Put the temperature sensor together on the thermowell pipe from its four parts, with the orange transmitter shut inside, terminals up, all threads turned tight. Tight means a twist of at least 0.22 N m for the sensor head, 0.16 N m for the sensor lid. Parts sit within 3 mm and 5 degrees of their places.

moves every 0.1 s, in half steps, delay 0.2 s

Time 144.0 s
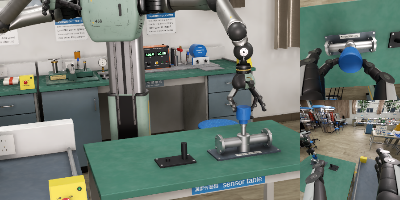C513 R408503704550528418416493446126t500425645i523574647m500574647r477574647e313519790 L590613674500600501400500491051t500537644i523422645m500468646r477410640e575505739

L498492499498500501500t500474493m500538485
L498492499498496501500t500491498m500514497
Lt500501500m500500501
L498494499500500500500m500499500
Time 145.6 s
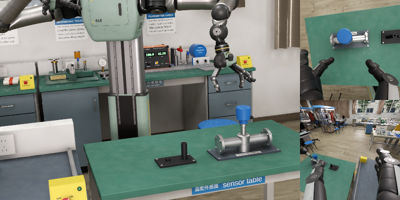C513 R408503705550528418416493446126t500425645i523574647m500574647r477574647e313519790 L578592693516596477402513488081t500550645i523399630m500452647r477400631e592506772

L493494511500500500500
hold
hold
hold
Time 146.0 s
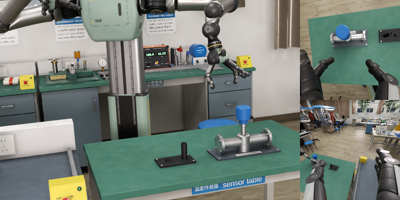C513 R407503704550528418416494446126t500425645i523574647m500574647r477574647e313519790 L574590697518595473402515487081t500550645i523398629m500451647r477400631e594508779

L499498504
hold
hold
hold
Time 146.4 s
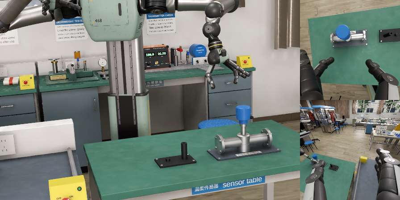C513 R408503704550528418416493446126t500425645i523574647m500574647r477574647e313519790 L574590697518595474402515487081t500550645i523398629m500451647r477400631e594508779

hold
hold
hold
hold
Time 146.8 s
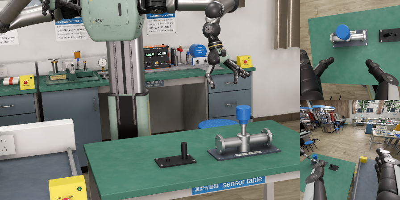C513 R408503704550528418416493446126t500425645i523574647m500574647r477574647e313519790 L574590697518595474402515487081t500550645i523398629m500451647r477400631e594508779

hold
hold
hold
hold
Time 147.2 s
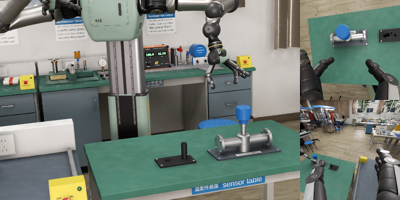C513 R408503704550528418416493446126t500425645i523574647m500574647r477574647e313519790 L574590697518595474402515487081t500550645i523398629m500451647r477400631e594508779

done
